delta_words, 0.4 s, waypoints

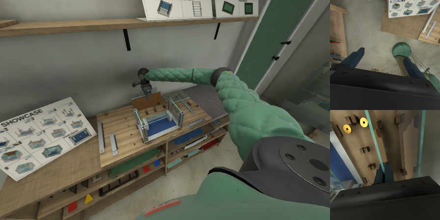R -148 566 741, 0 100 0, -46 0 89, 4. L -730 105 34, 0 100 0, 89 0 45, 110. Base. Head -27 43. Camera 1540, 0 69 72, 100 -1 0

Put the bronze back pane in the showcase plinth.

R right 5 up 83 near 10 tipaway 0 close 4 L right 0 B500500500 E501500
